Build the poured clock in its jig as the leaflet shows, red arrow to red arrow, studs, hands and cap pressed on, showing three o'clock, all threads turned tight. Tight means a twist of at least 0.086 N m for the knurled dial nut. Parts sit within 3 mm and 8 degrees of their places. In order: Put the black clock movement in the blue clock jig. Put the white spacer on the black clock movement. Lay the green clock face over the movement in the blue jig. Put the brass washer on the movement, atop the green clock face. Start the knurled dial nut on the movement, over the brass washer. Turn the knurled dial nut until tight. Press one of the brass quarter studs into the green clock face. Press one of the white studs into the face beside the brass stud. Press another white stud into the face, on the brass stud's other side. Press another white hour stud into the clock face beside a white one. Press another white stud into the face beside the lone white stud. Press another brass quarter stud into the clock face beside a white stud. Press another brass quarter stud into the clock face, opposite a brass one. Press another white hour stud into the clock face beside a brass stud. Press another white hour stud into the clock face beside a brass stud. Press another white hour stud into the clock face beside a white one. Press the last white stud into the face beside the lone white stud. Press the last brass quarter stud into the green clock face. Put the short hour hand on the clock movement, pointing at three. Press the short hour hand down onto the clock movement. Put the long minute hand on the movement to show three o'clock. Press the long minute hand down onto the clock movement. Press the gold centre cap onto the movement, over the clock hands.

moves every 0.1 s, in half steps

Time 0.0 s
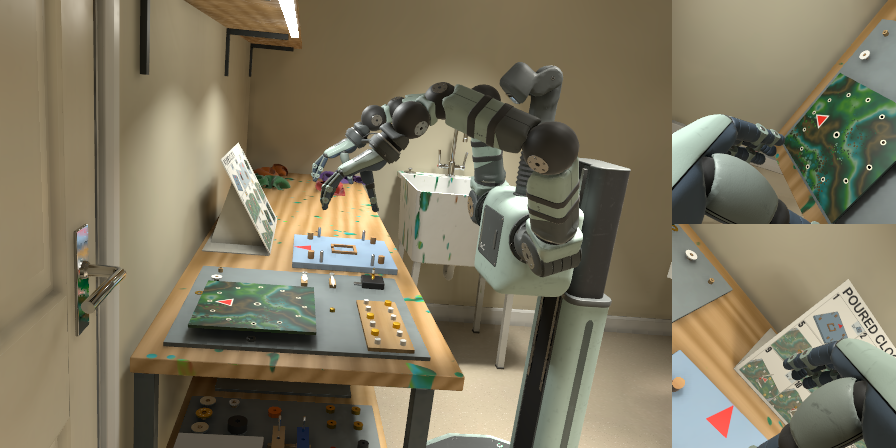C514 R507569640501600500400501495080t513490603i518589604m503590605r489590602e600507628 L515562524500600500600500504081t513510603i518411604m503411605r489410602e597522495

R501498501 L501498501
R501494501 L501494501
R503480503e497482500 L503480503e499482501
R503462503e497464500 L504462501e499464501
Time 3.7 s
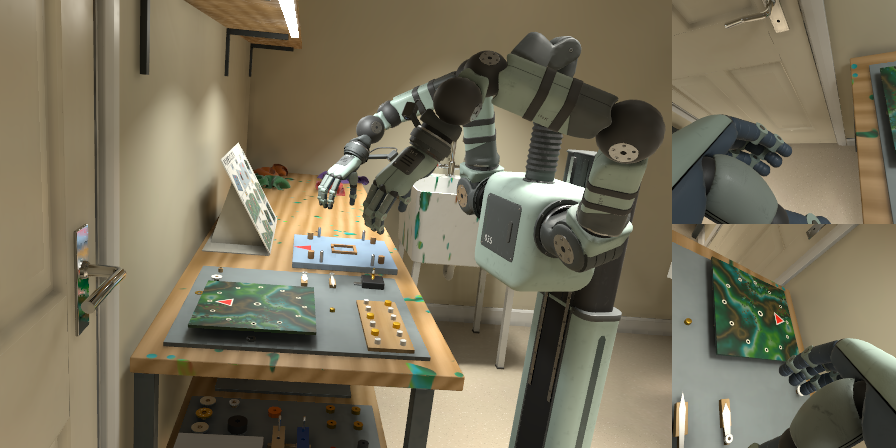C514 R514577589500600500437500423070t513498605i518580605m503582605r490581602e584493600 L527553468499589546571468563054t513494605i518428606m503428605r490427602e610511458

R578578506501428499500t500502500i500499500m500499500 L519516474546446488500t500489500i500511500m500511500r500511500e510518477
R575580506501432499500t500511500i500494500m500496500 L519518474546446488500t500489500i500511500m500511500r500511500e516520477
R568580505500440500500t500492499i500504499m500501500 L520516475548444489500t500492499i500505499m500502499r500506500e520526472
R553572505500452500500m500501500 L523516478548444489500t500502500i500501500m500501500r500501500
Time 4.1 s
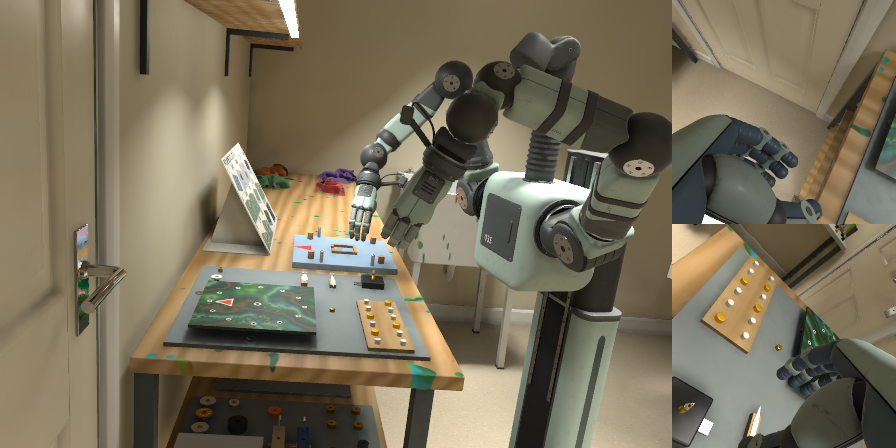C514 R530594589500600500482500402057t513507605i518575606m503579605r490580602e573496606 L530556463481568571537439569029t513481604i518440605m503439605r490440602e614515453

R537564504500466500500m500501500 L523518478546446488500t500501500i500502500m500502500r500502500
R524560503500478500500 L522518479546446488500t500499500i500501500m500501500
R514554502500488500500 L522516479546446488500t501482496i500509498m500504499r500502500
R506532503 L522516479546446488500t500499500i500501500m500501500
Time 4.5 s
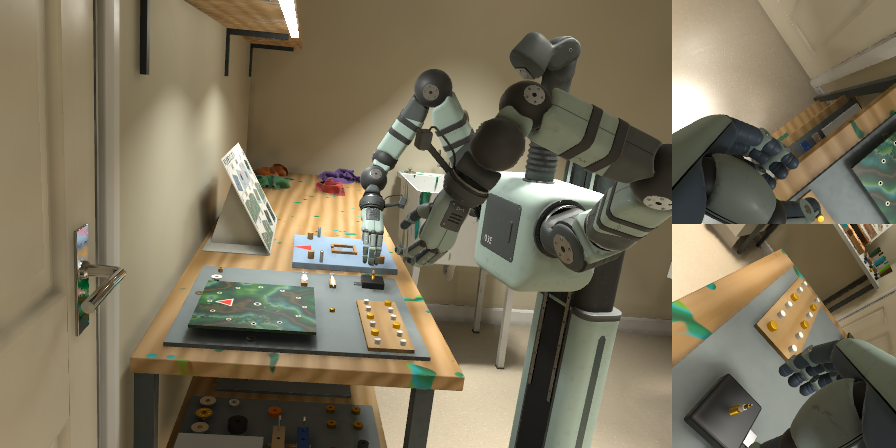C514 R536608590500600499501499400068t513499605i518580605m503580605r490580602e561502607 L534559458454544577504414551024t513478604i518443605m504440605r490442602e620525444

L522516482545446489500t500498500i500501500
L522514485542450489500t499506502i500497501m500500501
L519512488535458491500
L510506495521474495500
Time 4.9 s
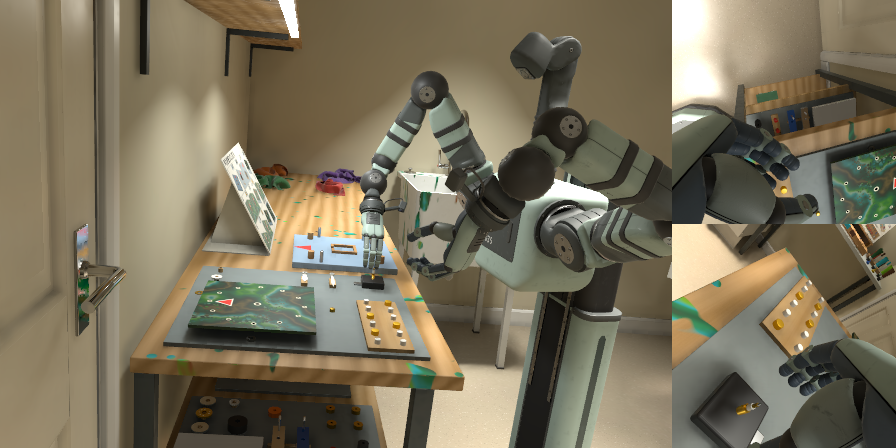C514 R536609590500600499501499400068t513499605i518580605m503580605r490580602e560503607 L537562454429526566484403520024t512479605i518443605m503441605r490442602e628537438

R500500503 L501500501t500501500i500499500
L500498503
hold
hold
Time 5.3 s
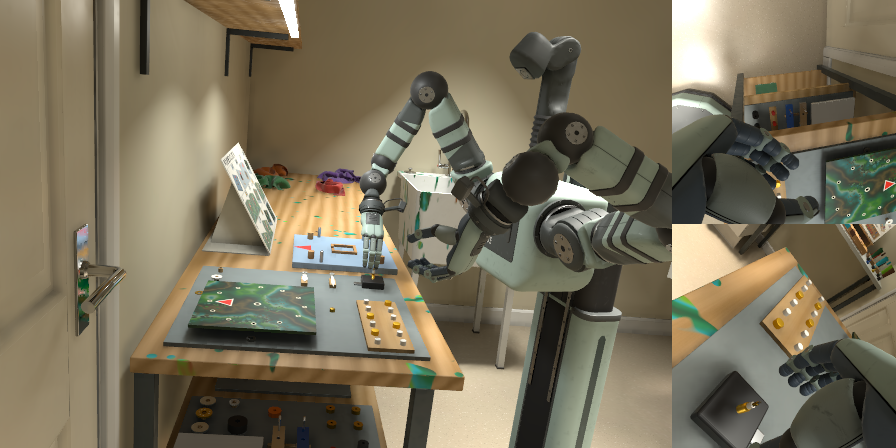C514 R536609590500600499501499400068t513499605i518580605m503580605r490580602e560503607 L537562454427524564482403516025t512480605i518442605m503442606r490442602e628539438

hold
R503498503 L503498503
R503498503 L504496504
hold
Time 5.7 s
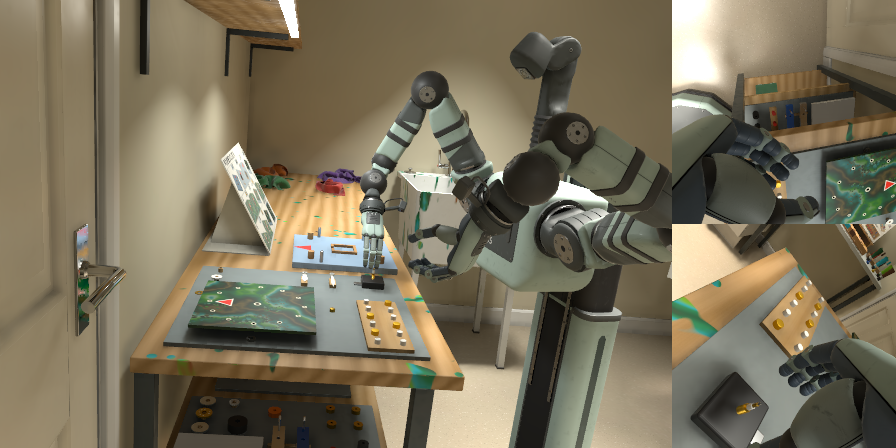C514 R536609590500600500501500400068t513499605i518580605m503580605r490580602e561503607 L537562454427524564482403516025t512480605i518442605m503442606r490442602e629539438

hold
hold
R504516498
R506532497
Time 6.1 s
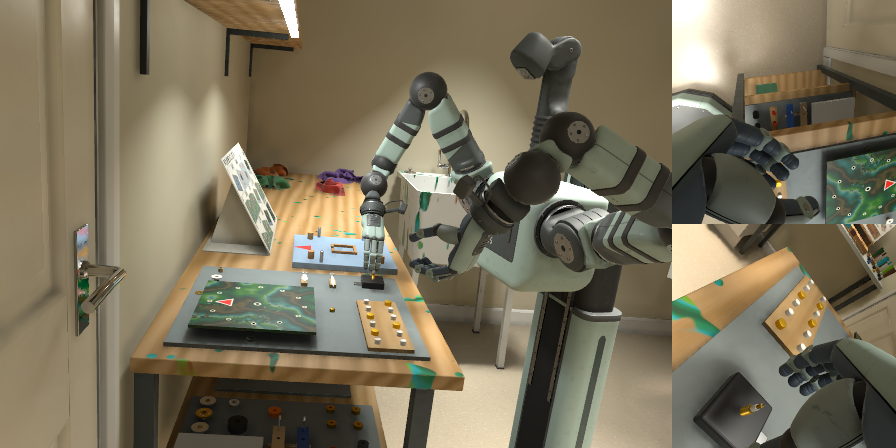C514 R537611589500600500501500400068t513499605i518580605m503580605r490580602e559503607 L538562454427524564482403516025t512480605i518442605m503442606r490442602e629539438

R504538496
R503536497t500502500i500497500m500498500r500498500
R503534500t500505500i500494500m500495500r500495500
R503528503t500508500i500494500m500492500r500492500
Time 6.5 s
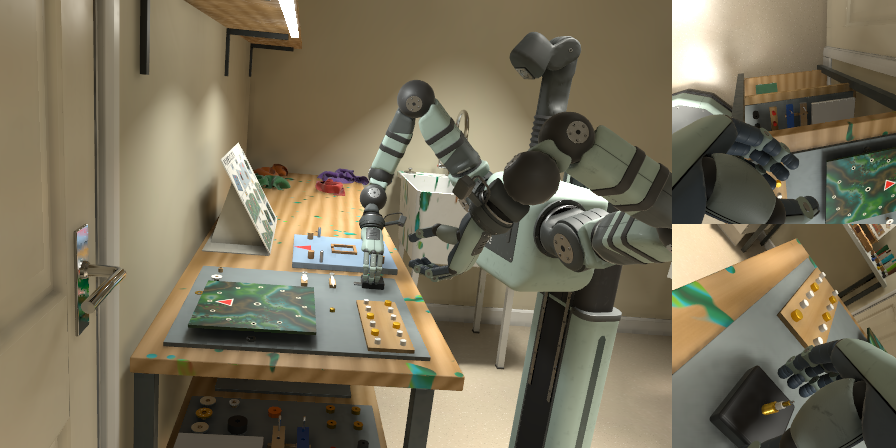C514 R537619589500600500501500400061t513502605i518575605m503577605r490577602e553509607 L537562454427524564482403516025t512480605i518442605m503442606r490442602e629539438

R503516503t500505500i500494500m500495500r500495500
R501506501t500504500i500494500m500495500r500495500
Rt500504500m500495500r500496500
Rt500507500m500498500r500494500
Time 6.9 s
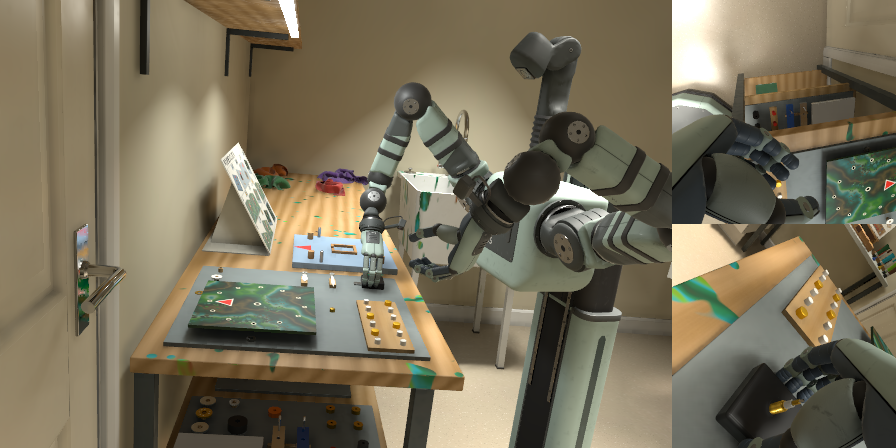C514 R537620588500600500501500400053t513505605i518571605m503571605r490571602e551510607 L537562454427524564482403516025t512480605i518442605m503442606r490442602e629539438

Rt501516499i500493500m500498500
Rt501524497i500489499m500496499r500498500
Rr500498500
Rt500524497i500487499m500493499r500497500
Rt500523497
hold
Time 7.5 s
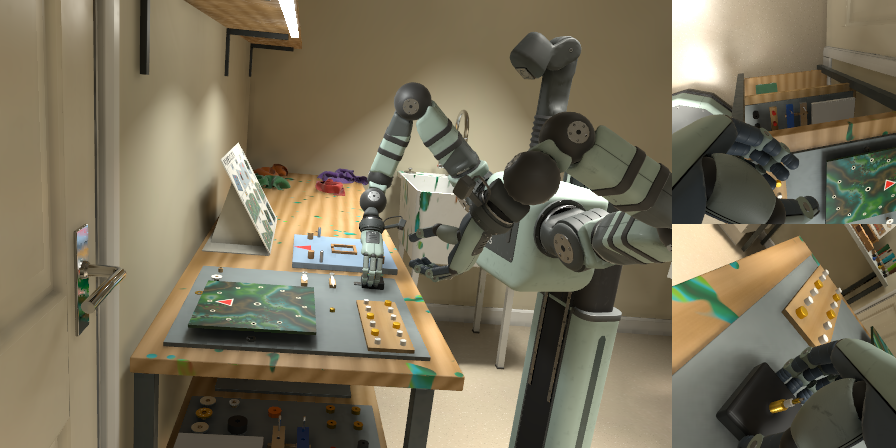C514 R537620589500600500501500400050t513507605i518571605m503571605r489571602e551510607 L537562454427524564482403516025t512480605i518442605m503442606r490442602e629539438

R501496501
R500486503
R502470504
R503448506
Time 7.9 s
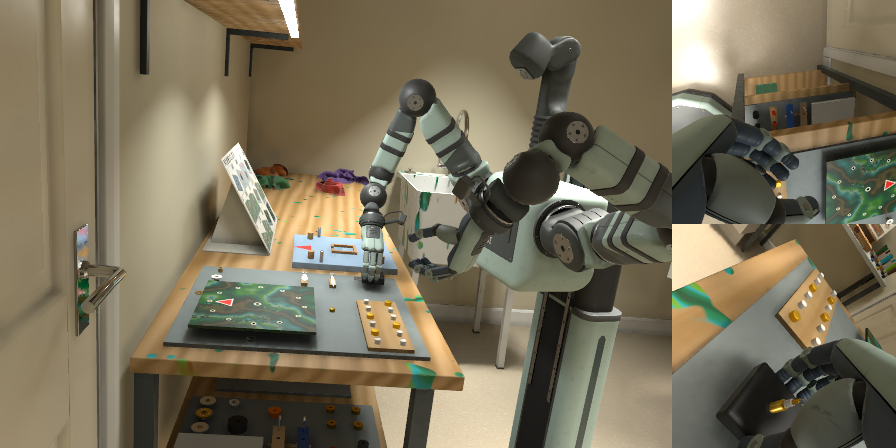C514 R537616589500600500501500400050t513507605i518571605m503571605r489571602e554508607 L537562454427524564482403516025t512480605i518442605m503442606r490442602e629539438

R501430511
R492432541500498500500e547466513
R482448573e527482535
R476470592500498500500
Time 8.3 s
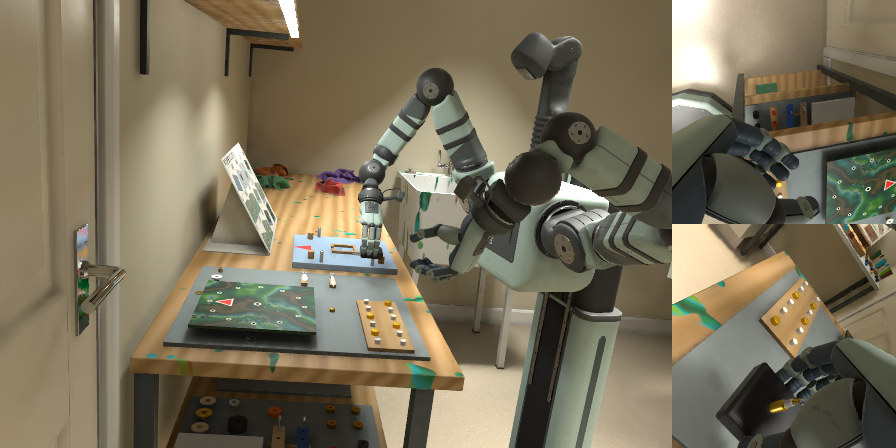C514 R534603599500600500502500400050t513507605i518571605m503571605r489571602e564501611 L538562453427524564482403516025t512480605i518442605m503442606r490442602e629539438

R474488603
R475498605
R477500603501498499500
R475500602
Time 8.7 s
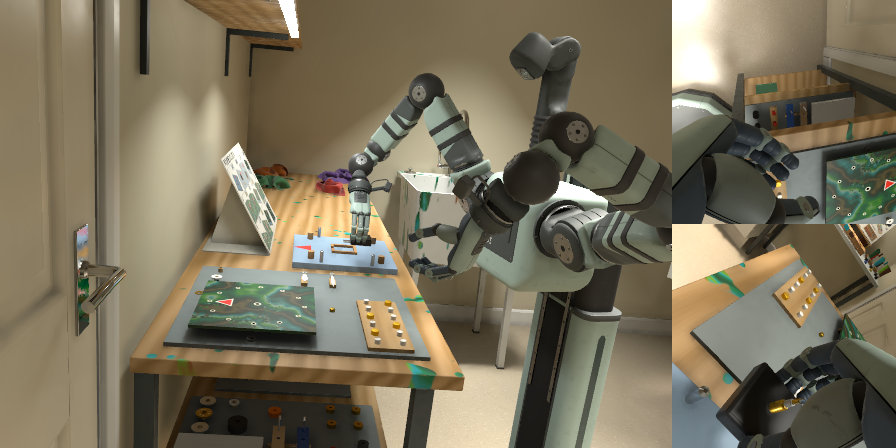C514 R528602622500600500503500400050t513507605i518571605m503571605r489571602e562503626 L537562454427524564482403516025t512480605i518442605m503442606r490442602e629539438

R475500602500498500500
R475504602
R476512597501498501500
R480522579t499523496
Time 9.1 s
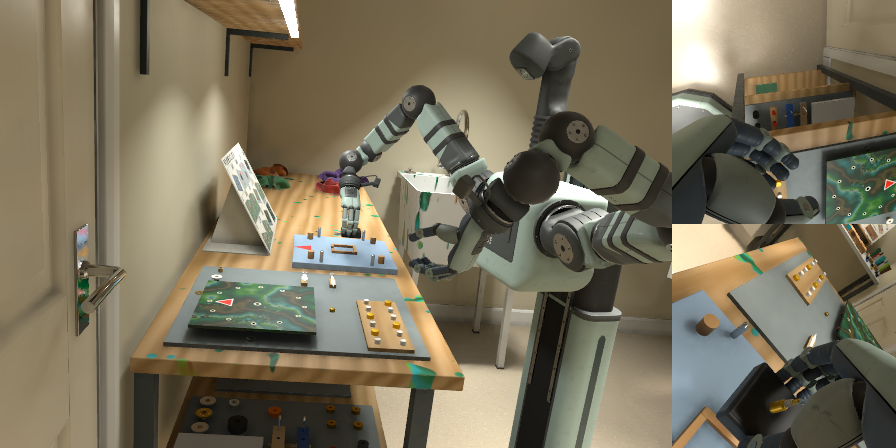C514 R523604644500600500504500400050t513507605i518571605m503571605r489571602e560511642 L537562454427524564482403516025t512480605i518442605m503442606r490442602e629539438

R486532557
R492540536
R497540519
R499524507
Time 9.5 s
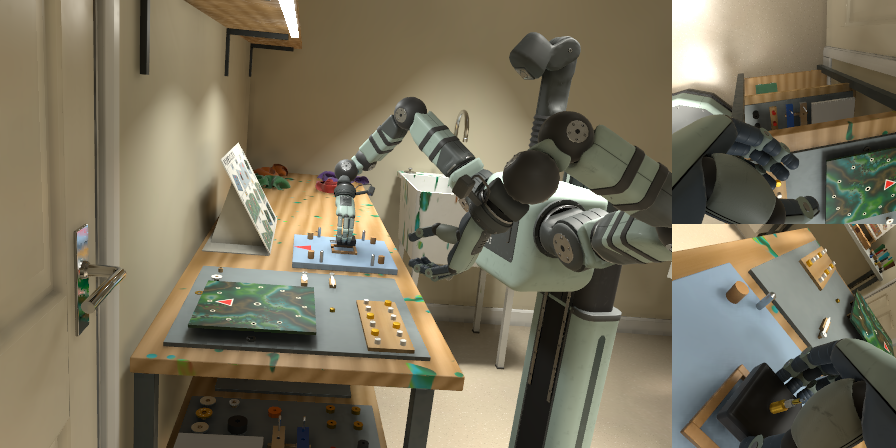C514 R521612651500600500504500400050t512508604i518571605m503571605r489571602e557519649 L537562454427524564482403516025t512480605i518442605m503442606r490442602e629539438

Rt500521497r501497499
Rt500520497i499488499m500494499
Rt500519498i499489499
Rt500518498m500495499r500497500
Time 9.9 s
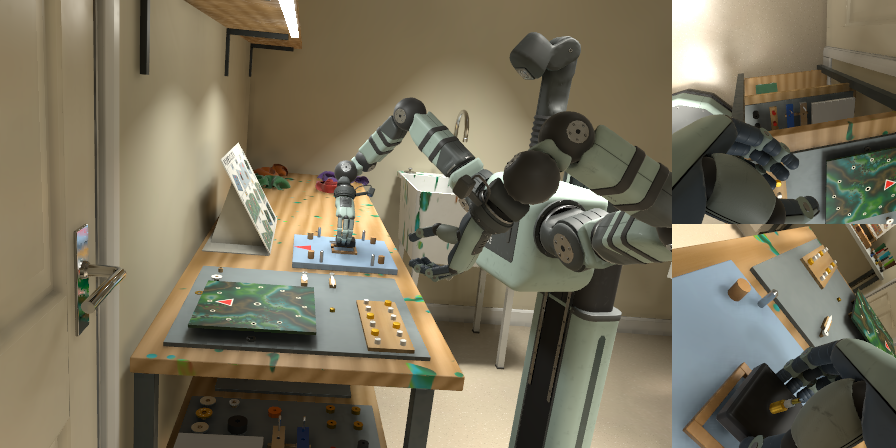C514 R521613651500600500504500400051t512507604i517571605m503571605r490571602e556520649 L537562454427524564482403516025t512480605i518442605m503442606r490442602e629539438

Ri500490499
R501500499
Rt500521497i500488499m501494499
Rt500523497i500487499
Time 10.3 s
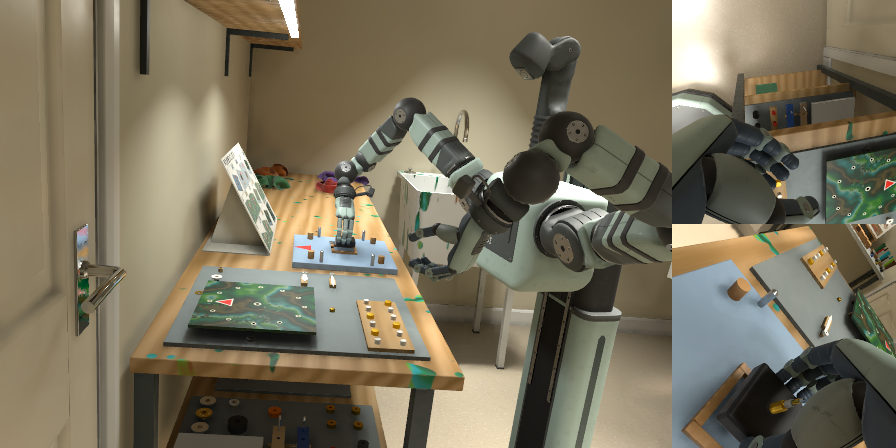C514 R521613650500600500504500400051t512507604i517570605m504571605r490571602e556520649 L537562454427524564482403516025t512480605i518442605m503442606r490442602e629539438

hold
hold
R500504503499498499500
R497508506499496499500t501523497
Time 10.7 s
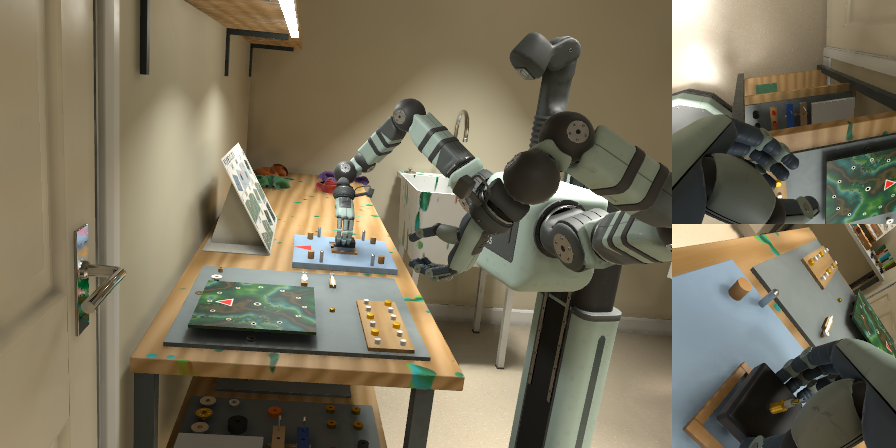C514 R520614651501600499505499400050t512507604i518570605m504571605r490571602e556521649 L537562454427524564482403516025t512480605i518442605m503442606r490442602e629539438

R499512504
R501512501
R503512500
R503510500
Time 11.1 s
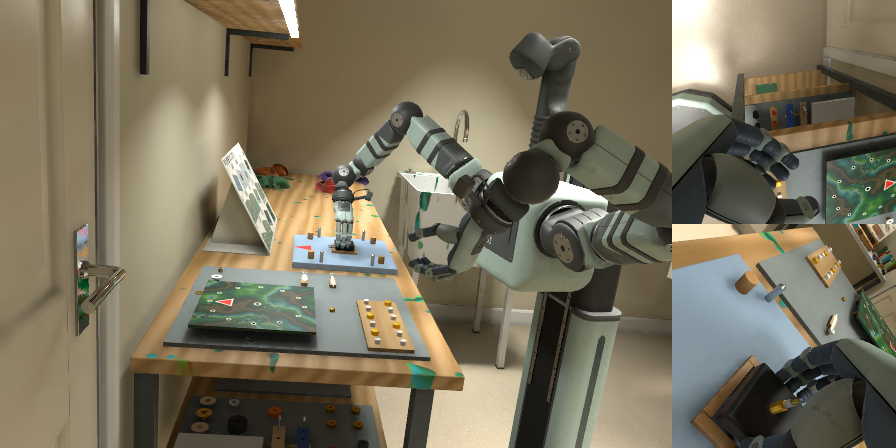C514 R520616651500600499506499400050t512507604i518570605m504571605r490571602e555523650 L537562454427524564482403516025t512480605i518442605m503442606r490442602e629539438

R501508501
R500506500
hold
hold
